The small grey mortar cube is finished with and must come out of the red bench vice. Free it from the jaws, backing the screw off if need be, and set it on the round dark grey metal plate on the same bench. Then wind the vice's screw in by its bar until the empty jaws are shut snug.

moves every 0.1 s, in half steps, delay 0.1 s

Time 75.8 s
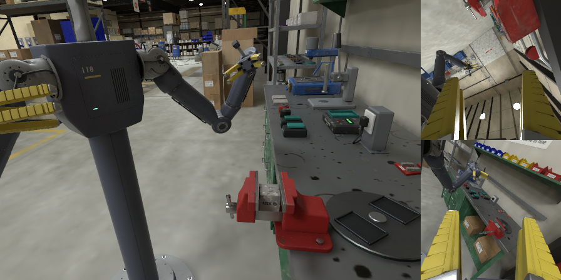C524 R428531356579507561558459430110e347604339 L531534473474507404586456473110e508607542

hold
Re479490496
Re445476489
Re421460485
Re417452484
Re417448486
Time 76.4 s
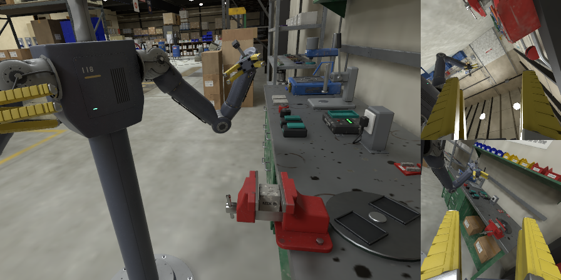C524 R428531356579507561558459430110e338599337 L531534473474507404586456473110e508607542

Re422444486
Re426438487
Re429434488
Re433430488
Re441428489
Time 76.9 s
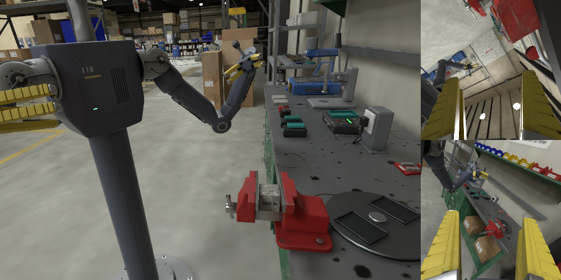C524 R428531356579507561558459430110e318584333 L531534473474507404586456473110e508607542

Re445426489
Re450424491
Re455422492
Re460422494
Re466424493
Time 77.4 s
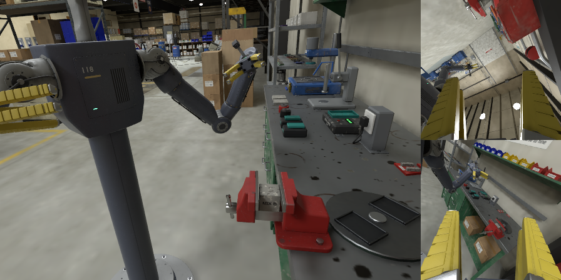C524 R428531356579507561558459430110e305565331 L531534473474507404586456473110e508607542

Re472424495
Re476426495
Re481426495
Re483428497
Re488428497
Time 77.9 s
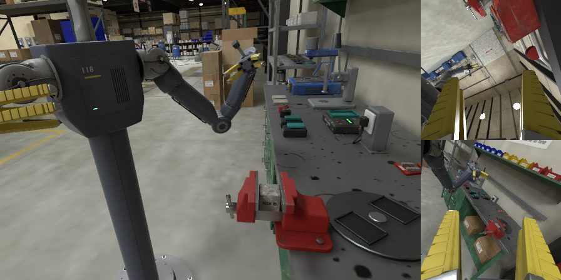C524 R428531356579507561558459430110e298545329 L531534473474507404586456473110e508607542

R503504501500502500500e493446499 L500502496
R510510502502506499500e499480498 L501504488503502497500
R520522506504510500500e505516498 L501510473507506490500
R536536508506518499500e512540497 L502516455511508484500
R550550513508524499500e519554494 L503524437514512478500
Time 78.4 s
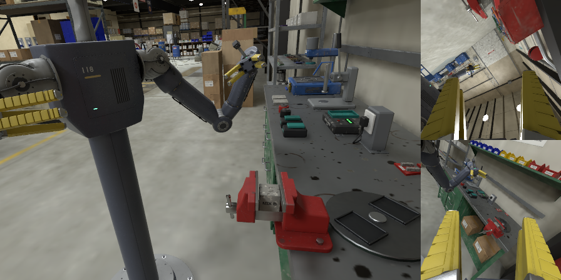C524 R430533357581506558555460427110e296536329 L531535470472510405584455471110e510605542

R559560515513530499500 L503528427517514473500
R560562513513530499500 L504528426517514473500
R552554508511526500500 L503524437514510478500
R544544500507522501500 L502518451512508482500
R539540498506520499500 L501516458511506484500
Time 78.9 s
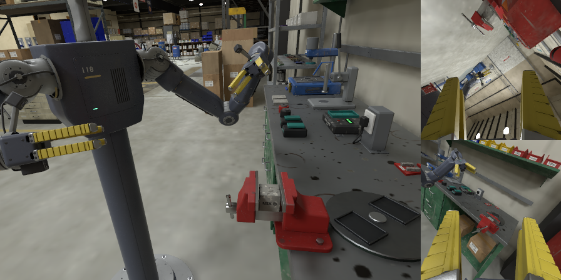C524 R445548360593500537535468412110e304550326 L532542452465530411568444454110e519596541

R539540498506518499500 L503516457511506484500
R541548499508520499500 L503518453510508483500e529472476
R546550499509522500500 L504518450512510482500e532470473
R550556504509524500500 L504520444513510481500e535466469
R558564512509528500500 L503524433515512476500e540456463
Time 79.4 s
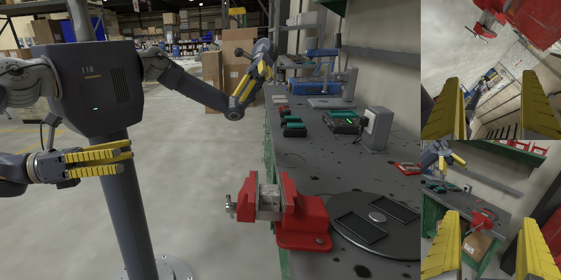C524 R456560360598497520518474405110e315554321 L533547440464544418555439443110e527589537

R564570520512532501500e594600500 L505528423518514472500e544450450
R562570527513534501500e599618515 L505530417518514470500
R557564534513534501500 L505530417518514470500
R553560536513536499500 L505530417519514470500
R554560533513536501500 L505530417519514470500
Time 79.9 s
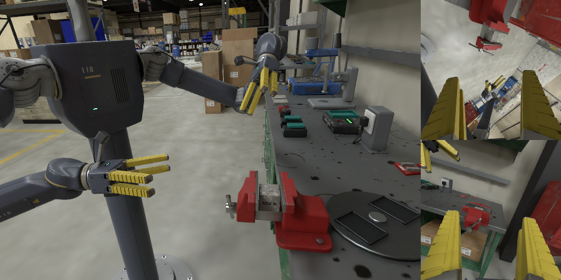C524 R472576366600496492491484402110e338579323 L534554420467565431532439427110e537576523

R556564528513536501500 L505530417519514470500
R559568524513534499500 L505530417519516470500
R560574522513532499500 L507530416519516470500e516452412
R557574521513530499500 L505532417518514470500
R551572521511526500500 L503544418518514470500
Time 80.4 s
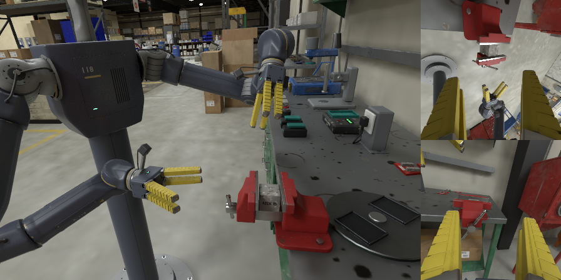C524 R486594373593498463463495407110e361609344 L536562399478583449506449414110e545562503

R540564522508520499500 L503556427518514470500
R525548517504512500500 L499566437517514473500
R515530509503508501500 L499568452513510479500
R506514504 L498554470507506486500e488512468
R503504501 L498534486503502492500
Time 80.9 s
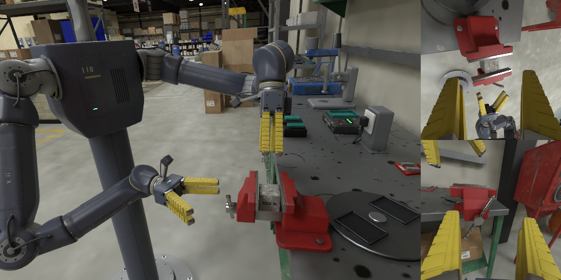C524 R494606377587500450450500413110e370622362 L536577383492593463486462408110e544555485

L498514495
L499504498
L500500500500500500500
hold
L499506498500500500489
L498524490
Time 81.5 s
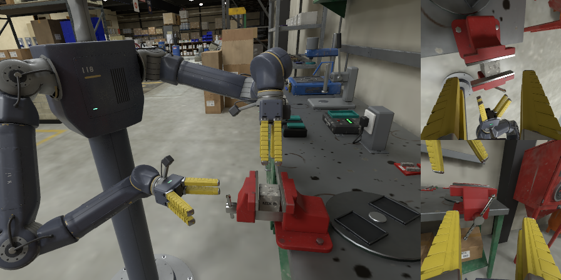C524 R494606377587500450450500413110e371622363 L536580382494593464484464408110e543557483

L496546482500500500476
L495564474
L494570472500500500473e479544483
L495566474e479544483
L496556480
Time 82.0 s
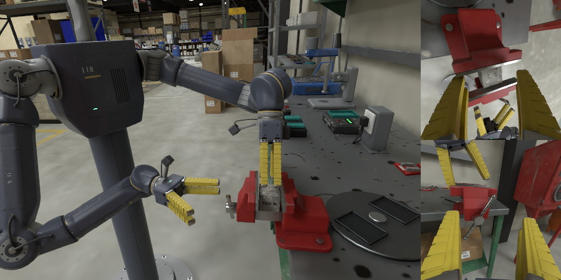C524 R494606377587500450450500413110e371622363 L535592377494593464484464408095e540564480

L498540486
L498526490500500500460e497506497
L499512494500500500460
L499506498500500500460
L500502500500500500465
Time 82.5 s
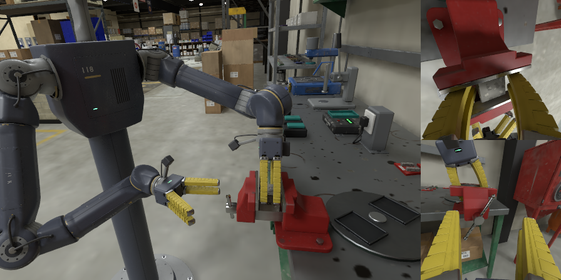C524 R494606377587500450450500413110e371622363 L534602373494593464485464408059e538568478

hold
hold
R500500500
L499500498
L497490499
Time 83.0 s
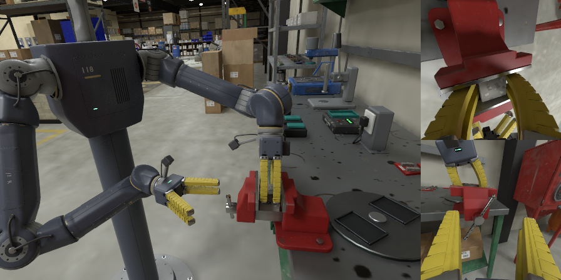C524 R494606378587500450450500413110e371622363 L534601374494593465485464408053e538568478

L497474499
L500448504
L502426510
L504410518e518452507
L511406526500498500500
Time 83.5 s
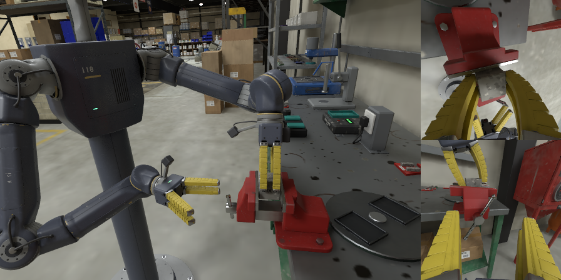C524 R494606378587500450450500413110e371622363 L534590375494593464485464408052e540562478

L533416531500492500500
L560440532503486501500
L587480525504478500500
L605512515504472500500
L612526512504468500500e500502504
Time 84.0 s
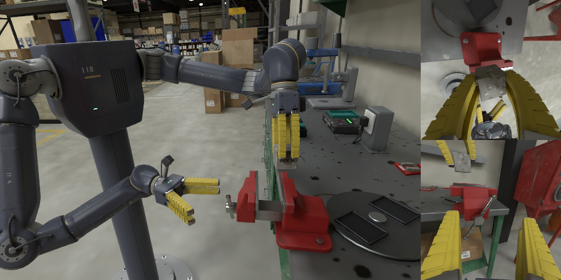C524 R494606378587500450450500413110e371622363 L548577382498594466496466406052e545551483

L613528513504468500500
L610528512504470498500e502486495
L614528511505470498500e502476490
L614526511505468498500
L608534511504468498500
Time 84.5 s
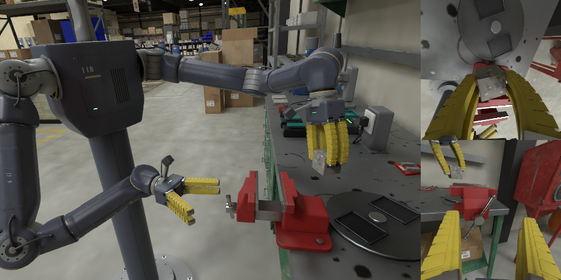C524 R494606378587500450450500413110e371622363 L577584385505595470522470407052e545548482

L599550511504472498500
L582570507504478498500e489504465
L554584504504486498500
L528582503501492497500
L510564502
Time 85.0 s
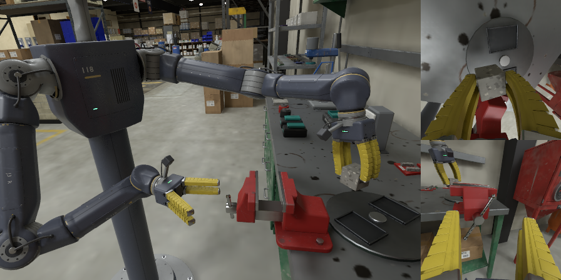C524 R494606377587500450450500413110e371622363 L597598387510596475539473412052e543548473

L502538499
L499516498
hold
hold
hold
L500512500
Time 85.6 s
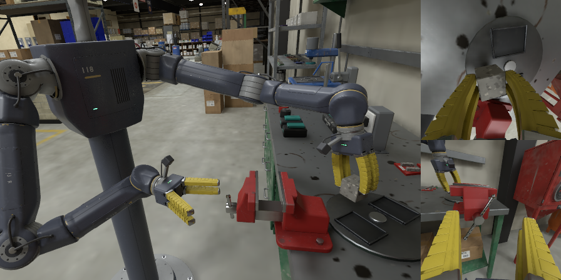C524 R494606378587500450450500413110e371622363 L598608387511596475540472413052e541553472

L500524500
L498532501
L500526500
L500520500
L500512500500500500523
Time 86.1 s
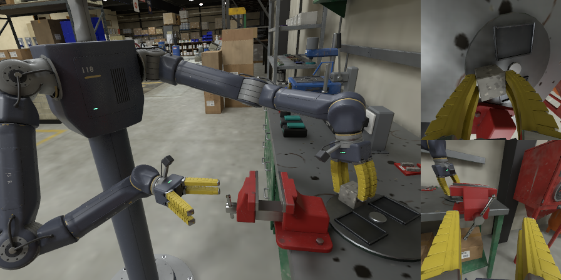C524 R494606378587500450450500413110e371622363 L598614387511596475540472413052e540555472

hold
hold
hold
hold
hold
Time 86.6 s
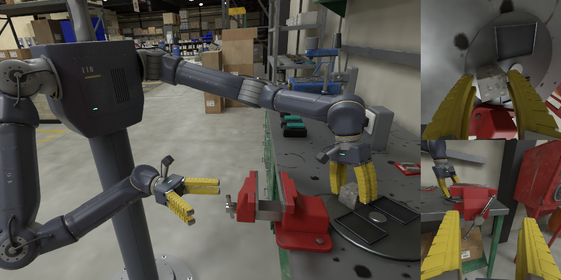C524 R494606378587500450450500413110e371622363 L598615387511596475540473412072e540556472

hold
hold
R526494491 L499490503
R550486480 L498478505500500500507
R557474466e550478476 L496458511
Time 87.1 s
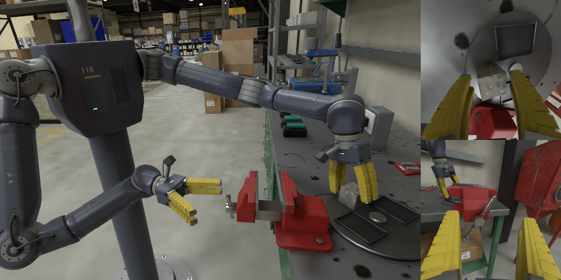C524 R498606376587500450450500413110e372622363 L598613388511596475540472413075e540556472

R541470460 L492440517500500500516
R518468446 L487420521500498496500
R500478435 L482412523499498492526e521472552
R487500416 L472406521498496486500
R485528406 L465410520498494481512e522458560
